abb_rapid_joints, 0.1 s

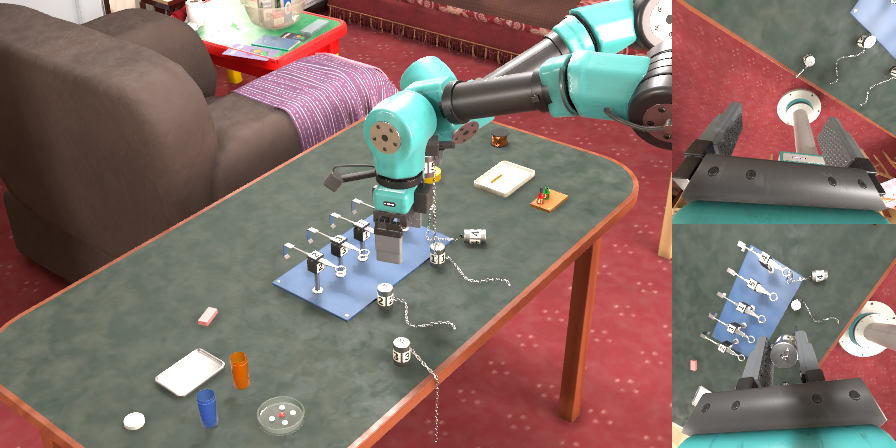R joints -30 54 72 -43 77 -62, 724 -4 291, 14 -40 -91, -94 -33 0, 29. L joints -5 33 81 -21 69 13, 676 315 323, 0 0 -100, 0 -100 0, 94. Camera 305 1493 1140, 32 -78 -54, -94 -35 -4
T_ROB_R: MoveAbsJ [-30.3,53.5,71.9,-43.1,76.6,-61.7], vmax, fine, tool0;
T_ROB_R: g_MoveTo 29.4;
T_ROB_L: MoveAbsJ [-4.9,32.7,81.3,-21.5,69.2,13.2], vmax, fine, tool0;
T_ROB_L: g_MoveTo 94.0;

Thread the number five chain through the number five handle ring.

T_ROB_R: MoveAbsJ [-28.3,54.6,65.1,-43.3,79.7,-66.9], vmax, fine, tool0;
T_ROB_R: g_MoveTo 24.5;
